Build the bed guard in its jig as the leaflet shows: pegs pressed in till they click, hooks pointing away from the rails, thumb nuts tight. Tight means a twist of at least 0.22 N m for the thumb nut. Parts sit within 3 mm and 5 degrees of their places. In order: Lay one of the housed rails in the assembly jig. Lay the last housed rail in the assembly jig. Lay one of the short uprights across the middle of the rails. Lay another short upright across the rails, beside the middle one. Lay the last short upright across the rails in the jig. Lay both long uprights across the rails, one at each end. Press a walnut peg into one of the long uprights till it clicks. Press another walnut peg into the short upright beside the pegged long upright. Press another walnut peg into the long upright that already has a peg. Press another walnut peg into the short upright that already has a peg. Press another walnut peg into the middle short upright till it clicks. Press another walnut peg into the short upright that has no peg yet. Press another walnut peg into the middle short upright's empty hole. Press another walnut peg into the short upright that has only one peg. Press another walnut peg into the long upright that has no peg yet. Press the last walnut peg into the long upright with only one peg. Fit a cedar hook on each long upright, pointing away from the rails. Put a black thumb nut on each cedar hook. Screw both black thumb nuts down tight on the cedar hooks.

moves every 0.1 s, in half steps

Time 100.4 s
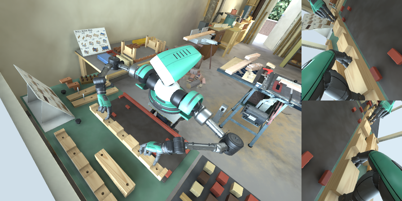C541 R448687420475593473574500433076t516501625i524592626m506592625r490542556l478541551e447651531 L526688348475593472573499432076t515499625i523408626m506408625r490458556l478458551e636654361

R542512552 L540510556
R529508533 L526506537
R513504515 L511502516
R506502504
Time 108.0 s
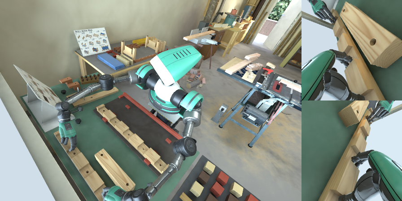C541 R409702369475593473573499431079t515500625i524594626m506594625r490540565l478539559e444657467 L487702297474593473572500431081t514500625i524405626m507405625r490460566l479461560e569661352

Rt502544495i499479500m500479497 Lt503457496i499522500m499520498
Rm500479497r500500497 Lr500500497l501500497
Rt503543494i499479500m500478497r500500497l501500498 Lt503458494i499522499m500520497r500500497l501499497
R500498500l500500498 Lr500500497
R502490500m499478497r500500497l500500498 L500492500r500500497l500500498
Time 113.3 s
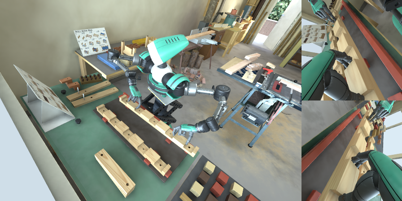C541 R495685453477593471576499435076t516501625i524592626m506592625r490543556l478542551e441643547 L576685386476593472575499434076t514499625i524408626m506408625r490458556l478459551e646635449

B474467477
L500500496 B479474481
B485481486
B491488491
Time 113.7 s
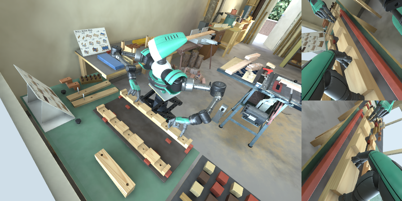C541 R492685470475593472573499432076t516501625i524592626m506592625r490543556l478542551e443643568 L570685398475593473572499430076t514499625i524408626m506408625r490458556l478459551e643635459

hold
hold
hold
hold
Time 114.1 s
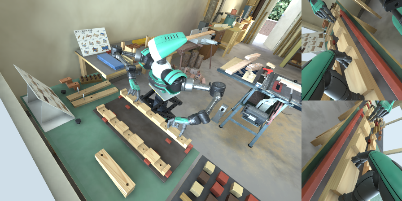C541 R492685470475593473573499431076t516501625i524592626m506592625r490543556l478542551e444643571 L569685398475593473572499430076t514499625i524408626m506408625r490458556l478459551e642635460

hold
hold
hold
hold
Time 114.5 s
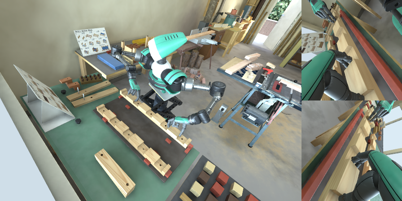C541 R492685470475593473573499431076t516501625i524592626m506592625r490543556l478542551e444643571 L570685398475593473572499430076t514499625i524408626m506408625r490458556l478459551e642635460

R500502502 L502502504
R500508506 L504506510498498500500
R500518508500498500500 L505514514
R500522508 L505522512
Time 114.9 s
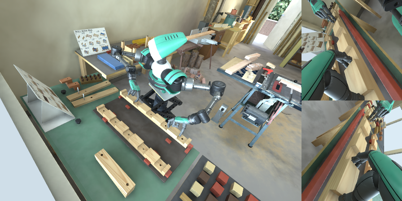C541 R492687471475593473573499432076t516501625i524592626m506592625r490543556l478542551e443644571 L570687400475593472572499431076t514499625i524408626m506408625r490458556l478459551e643636462

R500522504498498500500 L504522508500498500500t501457495r500499499
R500516502 L502514504
R498508500 L500506502
R498500500500500500500
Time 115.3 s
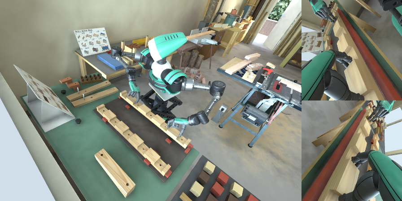C541 R492691471476593472574499432076t516501625i524592626m506592625r490543556l478542551e443646572 L571691401475593472573499431076t514499625i524408626m506408625r490457556l478459551e644636463

hold
hold
R496498494 L498502492
R495500488502500500500 L497506488
R495508488 L497512488500500500500
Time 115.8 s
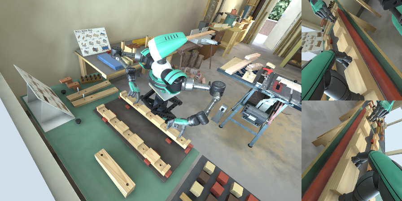C541 R492691470476593473574499432076t516501625i524592626m506592625r490543556l478542551e443647571 L571691400475593472573499431076t514499625i523408626m506408625r490457556l478459551e643636462

R498514492 L498518492
R500518498 L500520496500500500500
R500518502 L500518500
R500518502 L500518500
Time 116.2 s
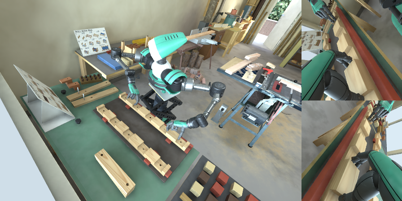C541 R492695469476593473574500432076t516502625i524592626m506592625r490543556l478542551e443648570 L570695399475593473573500432076t514499625i523408626m506408625r490457556l478459551e643637460

R500518502 L500518500
R500518500 L500518498
R500516498 L500518498
R500508500
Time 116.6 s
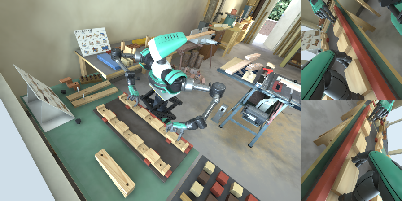C541 R492699469476593473574500432076t516502625i524592626m506592625r490543556l478542551e443650570 L570699399475593473573500431076t514499625i524408626m506408625r490457556l478459551e643638460

L500502500
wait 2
R500502500t500522499i499490500m500489499 Lt501478500i499510501m500510500
Rt499500500i500499500m500499500 Lt500501500i500501500m500501500
Rt500499500i500501500m500501500 Li500499500m500499500
R498500500t500499500i500502500m500502500 Lt500501500i500499500m500499500
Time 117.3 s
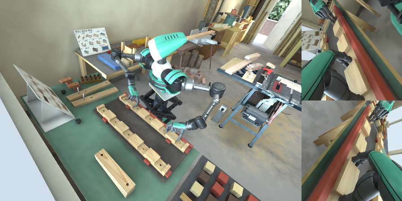C541 R492700470476593473574500432080t515499625i524594626m506594625r490543556l478542551e443651570 L570700399475593473573500431080t514502625i524406626m506406625r490457556l478459551e643638460

Rt500499500i500502500m500502500 Lt500501500i500498500m500498500
Rt500498500i500502500m500502500 Lt500502500i500498500m500498500
Rt500495500i500505500m500506500r500498503l501498502 L500500500t500505500i500495500m500493500r500501504l500500502
Rr500497504l500499503 Lt501504500i500495500l500501503
Rr500498506l501498506 Lr500502507l501502506
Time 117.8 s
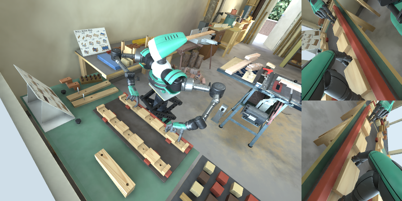C541 R491700470476593473574500432091t515494625i524600626m506600625r490541558l478541553e443651570 L570700399475593473573499431091t514506625i524401626m506400626r490458559l478459553e643638460

Rt500499500i500501500l500499504 Lm500499500
Lr500499503l500500503
Rr500500502l500500502 Lr500500502l500500502
Rr500500502 L500498500t500501500r500500502l500500502
R500498500r500500502 Lr500501503
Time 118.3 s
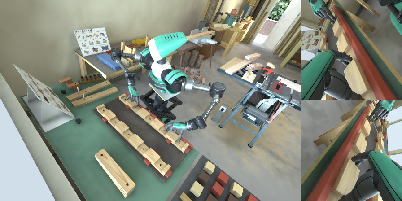C541 R491700470476593473574500432093t515493624i524601626m506601625r490540564l478540558e443651570 L570700399475593473573499431093t515507625i524400626m506399625r490459564l479460558e643638460

R500490500r500500502l500500501 L500492500r500501501
R500478500r500500502e500482500 L500484500r500501501
R494464508 L496470498500496500500
R481452517502502498500l501500501 L486458491502492500500
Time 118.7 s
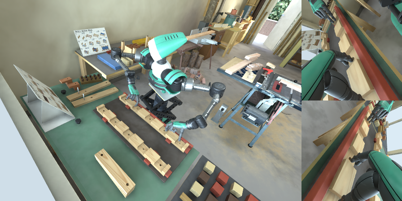C541 R491697470476593473574500432093t515493624i524601626m506601625r490540566l478540559e443648571 L570698399475593473573499432093t515507624i524400626m506399625r490460566l479460559e643637460

R461450534504504496500 L469458479504484500500t500495500i500505500m500505500
R438460551504506492500l501499501 L447470464506476500500t500490500i500510500m500511500
R421468565506508490500 L432482453508468500500t500489500i500510500m500511500
R415474573508508490500e510500593 L426490449510464500500t500498500i500499500m500501500
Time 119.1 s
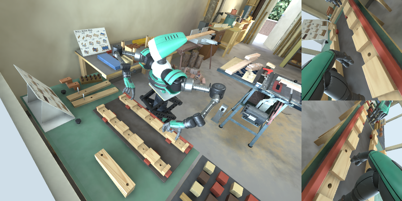C541 R480687480479595476571498429093t515493624i524601626m506601625r490540566l479539560e443647585 L561690392480594473583502444075t515498625i524409626m506408625r490460566l479460559e640636453

R413476574508508490500e516498589 L424492447510462500500t501484500i500507500m500508499r500499498l500500499
R413478576508510490500 L424494445508460500500t500497500i500502500m500503500r500499500l500501500
R411478576510510490500 L422492445508460500500i500502499
R411478576510508490500 L422494447508462500500t500499499i500500499m500502500r500500501
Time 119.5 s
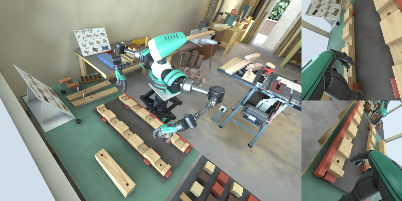C541 R465683493483597482567497426093t515493624i524601626m506601625r490540566l479539560e447647602 L548689382486596475594505466063t515490625i524412626m506413625r490459565l478461559e632635441

R411478574510508490500 L422494445508462502500t500502500m500499500
R411478574508510490500 L422494443508460502500t500502500i500501500m500499500
R411478576508510490500e520494539 L422492443508460500500
R411476576510510490500e517490531 L422492445508460500500
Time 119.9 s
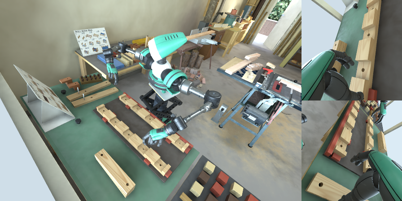C541 R445678511490599488561497421093t515493624i524601626m506601625r490540566l479539560e452648612 L530688370493598480600506496067t515494625i524412625m506412625r490459566l478461559e622638429

R411476576510508490500 L422494445508462500500
R411478574510508490500 L422496445508462500500
R413480572508510492500 L420494443506460500500
R417480571508510492500 L420492443506460500500
